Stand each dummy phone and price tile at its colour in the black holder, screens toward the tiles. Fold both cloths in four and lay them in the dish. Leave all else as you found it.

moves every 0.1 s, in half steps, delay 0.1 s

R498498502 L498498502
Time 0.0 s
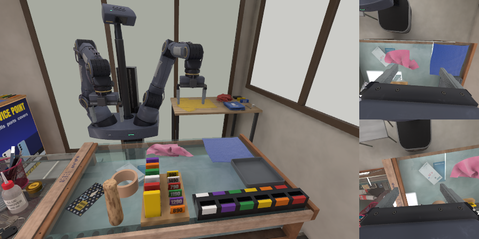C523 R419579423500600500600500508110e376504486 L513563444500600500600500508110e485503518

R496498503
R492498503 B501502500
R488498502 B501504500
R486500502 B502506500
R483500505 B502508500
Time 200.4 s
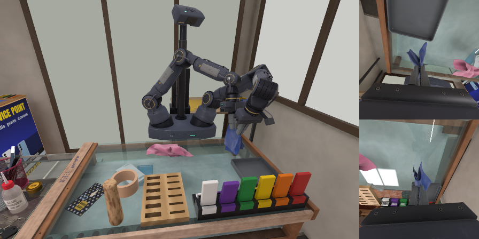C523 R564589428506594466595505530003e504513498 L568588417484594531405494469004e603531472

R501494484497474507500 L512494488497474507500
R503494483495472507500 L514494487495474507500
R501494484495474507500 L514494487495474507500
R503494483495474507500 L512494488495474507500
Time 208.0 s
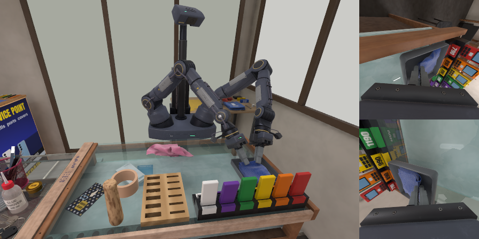C523 R574616397541574447490561578003e505526473 L586615398474574438510439422004e616527497

hold
hold
hold
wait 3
R495492507 L499492506
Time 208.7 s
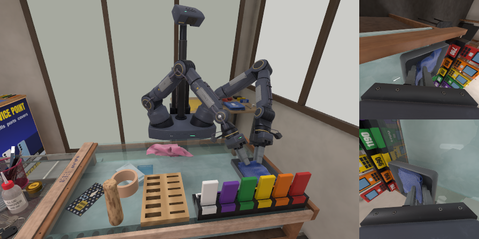C523 R574616397541574447490561578017e505526473 L586615398474574438510439422017e616527497

R492486514 L500486514
R487478519 L504480522
R484474523 L507476525
R483470527 L508470531
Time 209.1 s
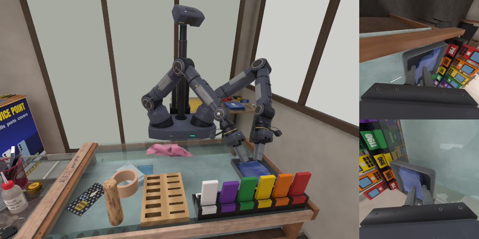C523 R572613399541574447490561578017e503523475 L587613401474574438510439422017e616526501

R479466530 L508464535
R476462535 L511460539
R474460535 L511458541
R477464532 L509464537
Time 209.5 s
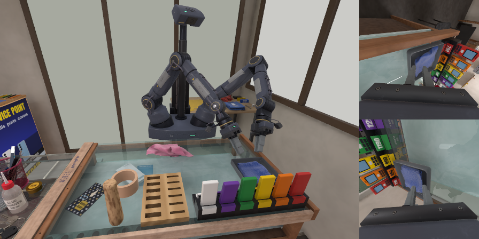C523 R568606406541574447490561578017e499517480 L590605408474574438510439422017e615522510

R482472526 L505472528
R491484516 L503484516
hold
hold
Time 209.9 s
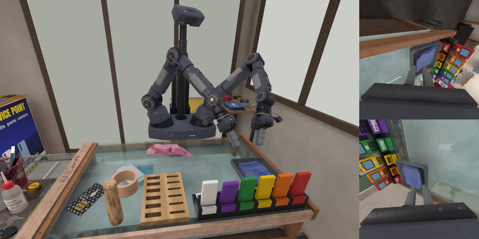C523 R566601410541574447490561578017e495512485 L591601413474574438510439422017e613519518

hold
R486498502505496503509 L487496506504500499510
R472496505507492507500 L474494513508498497500
R454494506512488512500 L454492518513498494500
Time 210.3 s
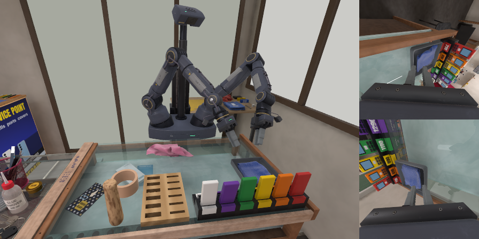C523 R564601410541576449487560579017e494512484 L590600414474575440510440421017e612518517

R443494510517486517500 L445492522517498493500
R439492511520484519500 L441492523519498493500
R439494511520482519500 L441490523519498493500
R441494511520482519500 L439490525519498493500
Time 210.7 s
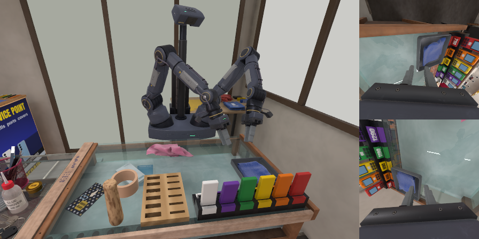C523 R553600412536586463472547584026e480509476 L579599418479583449509449414027e602511515

R439492511520482519500 L441490525521498492500
R439492511520482521500 L441490525521498492500
R439492511520484519500 L441490523519498493500
R439492511520484519500 L439492523519498493500
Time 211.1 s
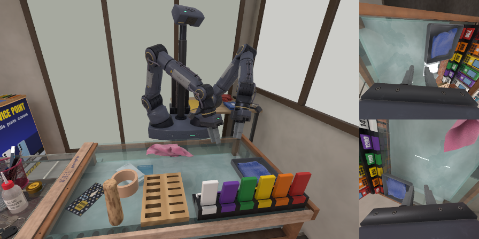C523 R541599414527594480456530584026e470509470 L567597423485591461507462408027e596507512

R437492511520484519500 L439494523519500495500
R437492509520482519500e488504488 L439496521517500495500
R437494509520482519500e490506490 L438498519513498496500
R437494509515482518500 L438500517511498496500
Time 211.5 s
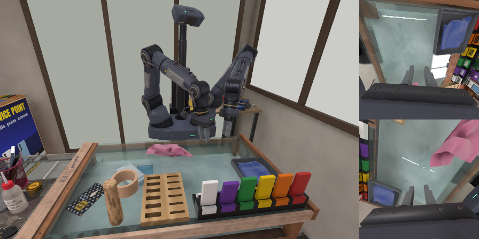C523 R528597416516599497443512581026e465510467 L555597427489596473507474404027e595507507

R435498510513480516500 L438502515509500496500
R434500508506474509500 L437504513508500497500e499512451
R434504506501470504500 L438506515508500497500
R434506508496470503500 L438506515508500499500
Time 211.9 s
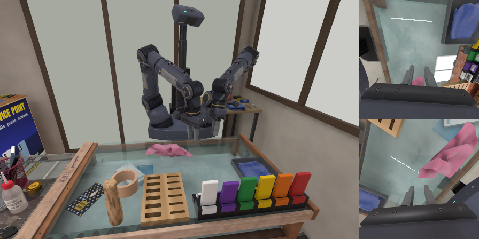C523 R513597417506600506427501569026e459510467 L540598430493598480507480402027e594510495

R434508508496468503500 L437506513510500498500
R434506508496468501500 L437506513509498496500
R434506506498468500500 L437506513508500497500
R432508506498468500500 L438504515508500497500
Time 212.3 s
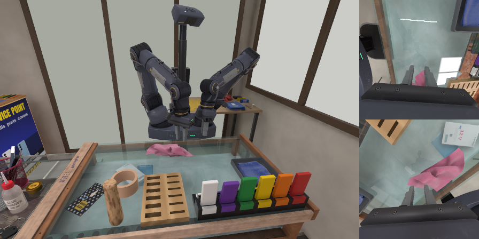C523 R501599419504600504415501553026e452508469 L529599433495599486507486401027e590512487

R434508506496468503500 L439504513508498497500
R434506506496470503500 L437506513508498499500
R434506508498470502500 L439506513508500499500
R434508508498468500500 L440506515509500496500
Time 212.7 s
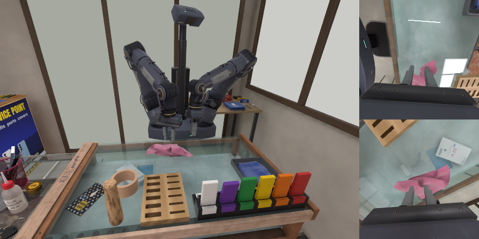C523 R487601420502600503405501532026e444507473 L516600435497600491508492401027e583514477

R436508505496468501500 L440506515509500496500
R434508506496468501500 L441510512508500497500
R436508507498468502500 L445516512508500499500e458524457
R442514506498472502500 L451522509506498499500e462526460
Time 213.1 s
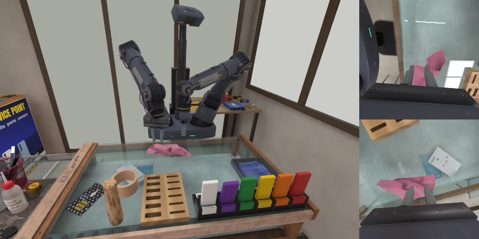C523 R473603421501600501400501509026e436506477 L503602438500600498507498400027e573517468

R452524504498476502500 L458528505
R468530504498486500500 L470528503500500500500
R486532502498494500500 L482526501
R498520502 L492516501
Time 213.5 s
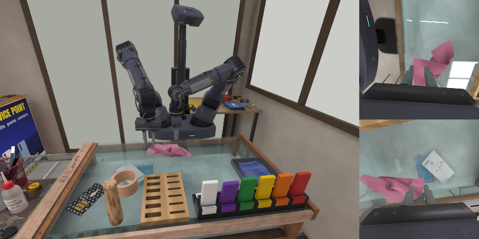C523 R464608421500600500400500494026e432507479 L496608439501600500508500400027e566521462

hold
hold
hold
hold
hold
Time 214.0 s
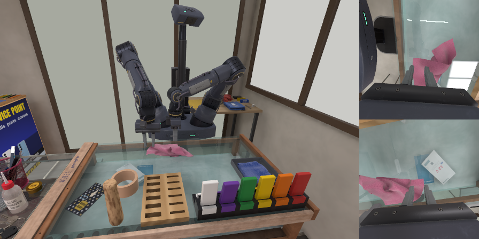C523 R464610421500600500400500494026e432507478 L495610439500600500508500400027e564522460

hold
R504498501 L502498502
L504500501
R505498503
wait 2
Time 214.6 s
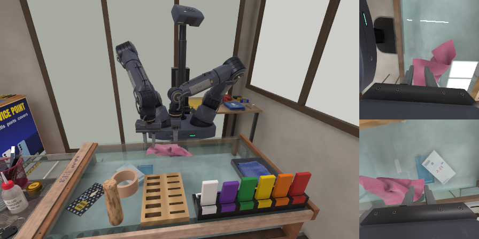C523 R465610421500600500400500494026e432507478 L495610439500600500508500400027e565522461

hold
R502514502 L500512502
R504528501 L500526502
R504534501 L500534502
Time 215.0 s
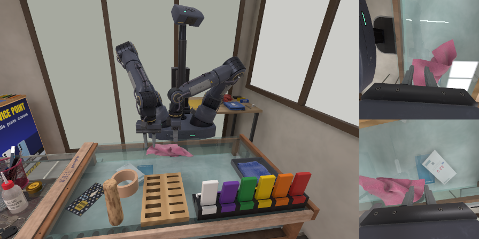C523 R465613421500600500400500494026e433508476 L495613439500600500508500400027e564523460

R502530502 L500530502
R501522504 L500522502
R501514504 L502514502
R500506502 L502508502
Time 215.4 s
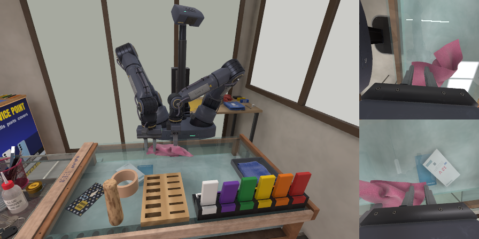C523 R465618422500600500400500494026e433509473 L495617438500600500508500400027e563525458

hold
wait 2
R500500502 L500500502
R500504502 L500504502
R500508502 L500508502
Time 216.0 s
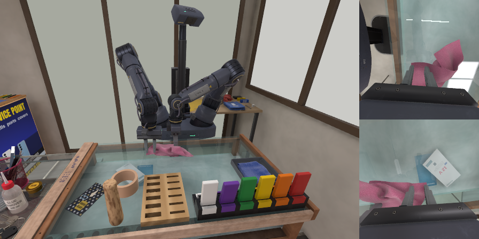C523 R465618421500600500400500494026e433509473 L495618438500600500508500400027e563525458

R502508502 L500508502
R502506502 L500506502
R500506502 L501506504
R500506502 L501506504
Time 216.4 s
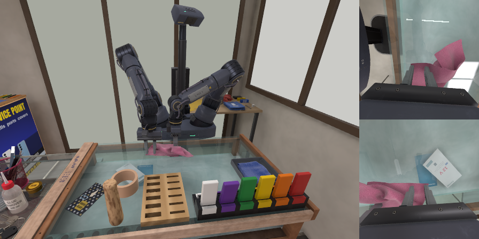C523 R465620421500600500400500494026e434510471 L495620438500600500508500400027e562526457

R500506502 L502506502
R500498502 L500498502
hold
hold
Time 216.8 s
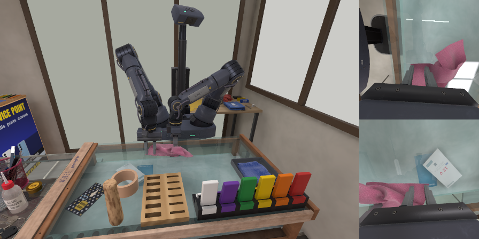C523 R465621421500600500400500494026e434510471 L495621439500600500508500400027e562526457

L502500502
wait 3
R500502502
R500504502 L502502502
R500504502 L502504502
R500506502
hold
R500504502 L500504500
hold
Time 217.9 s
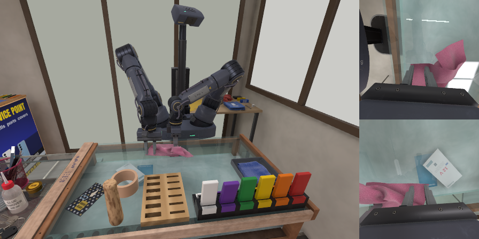C523 R465621421500600500400500494026e434510471 L495621439500600500508500400027e562526457

hold
L502504502
hold
R500504502500500500497 L502504502500500500497
L502504502500500500508
hold
R500502502500500500496
R500502502500500500508
R501504504500500500497 L500504502500500500497
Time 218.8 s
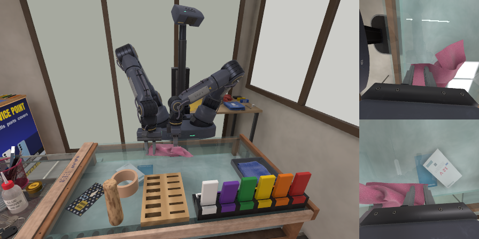C523 R465621421500600500400500494022e434510471 L495621438500600500508500400025e562526457

hold
hold
L502504502500500500508
R500502502502500500497 L502504502500500500497
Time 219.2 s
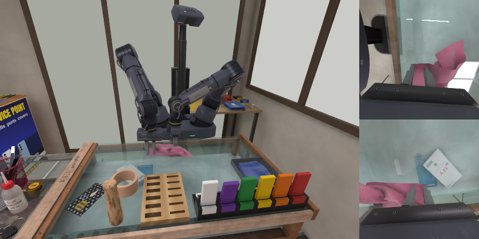C523 R465621421500600500400500494019e434510471 L495621438500600500508500400022e562526457

hold
R500504502500500500497
L500504502500500498508
R500504502500500500497 L500504502500500498497
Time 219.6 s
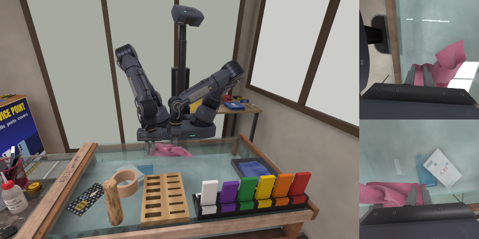C523 R465621421500600500400500494014e434510471 L495621438500600500508500400019e562526457

L500504502500500500500
R501504504500500500497
L500506502500500500496
R501504504500500500497 L502504502
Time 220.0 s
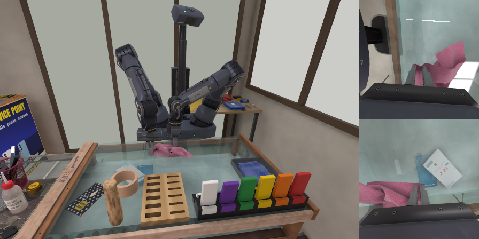C523 R465621421500600500400500494006e434510471 L495621438500600500508500400016e562526457

L502504502500500500497
hold
L500504502500500500497
hold
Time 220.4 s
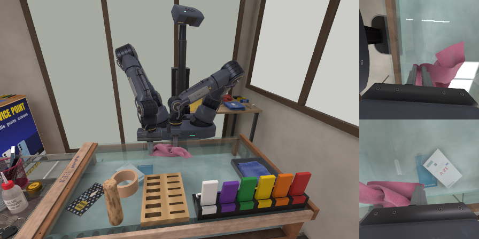C523 R465621421500600500400500494000e434510471 L495621438500600500508500400012e562526457

L500504502500500500497
hold
L502504502500500500497
hold
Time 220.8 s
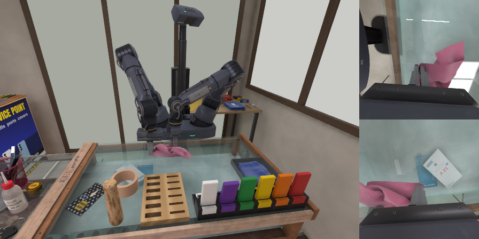C523 R465621421500600500400500494000e434510471 L495621438500600500508500400003e562526457

hold
hold
hold
L500504502500500500508
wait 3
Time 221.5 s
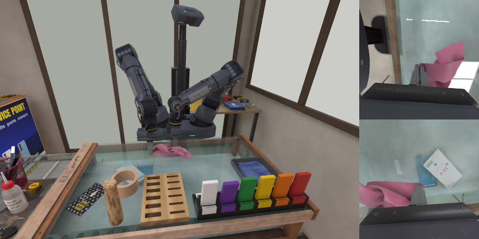C523 R465621421500600500400500494000e434510471 L495621438500600500508500400002e562526457

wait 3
R500498502 L503498504500500500506
R500492502 L503492504
R500482502 L500484502
R501476504 L498478502
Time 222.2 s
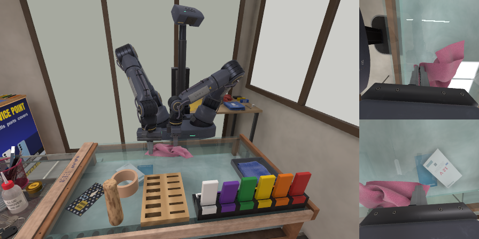C523 R465620421500600500400500494000e433510472 L495620438500600500508500400002e563526457

R501472504 L498472502
R502472502 L500472502
R502474500 L502474502
R500480502 L502480502
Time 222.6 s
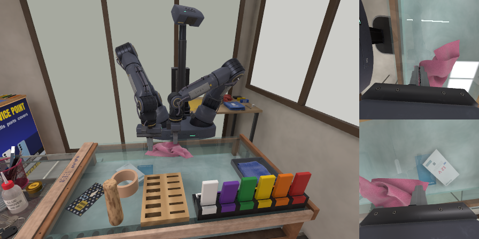C523 R465615421500600500400500494000e433509475 L495615439500600500508500400002e563524459

R500488502 L500488502
hold
R500498502 L500498502
hold
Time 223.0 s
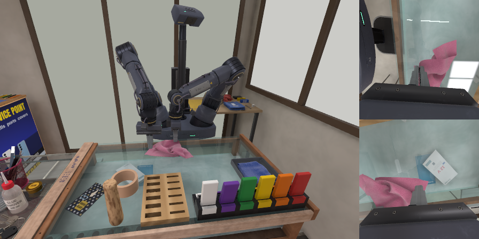C523 R465612421500600500400500494000e432508476 L495612439500600500508500400002e564523460

R500500502500502500537
R500502502500506500500
R500506500500510500500
R502510500500516500500
R502514500500520500500
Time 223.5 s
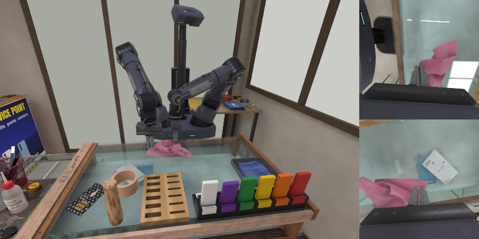C523 R465613421500600500400500499012e433508476 L495612439500600500508500400002e564523460

R500516500500524500500
R500516500500524500500
R500512500500520502500
R502508500500512500500
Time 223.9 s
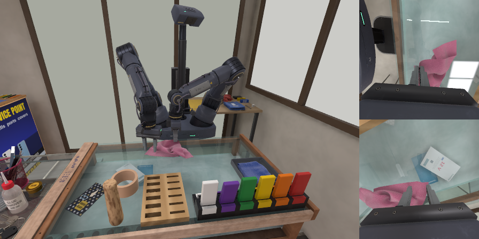C523 R465617421500600501401500516037e434509474 L495612439500600500508500400002e564523460

R502504500498506500500
hold
hold
hold
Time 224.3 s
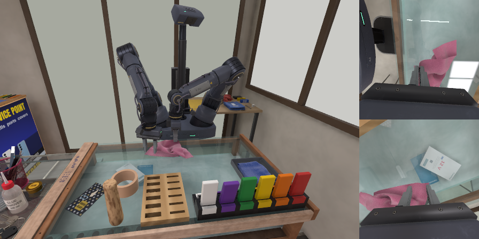C523 R465618420500600500402500520037e435509473 L495612439500600500508500400002e564523460

R501500504
R501504504
R500506502
R500508502
R500506502
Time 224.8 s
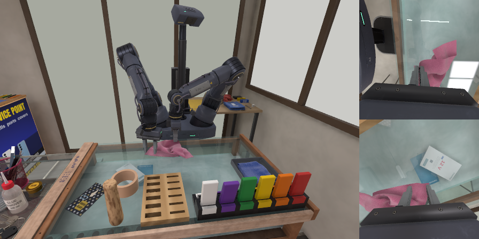C523 R465619421500600500402500520037e435509472 L495612439500600500508500400002e564523460

R500506502
R500506502
R500506502
R500506502
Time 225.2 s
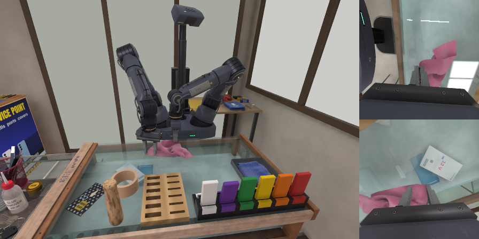C523 R465620421500600500402500520037e435510471 L495612439500600500508500400002e564523460

R500506502
R500498502
hold
hold
hold
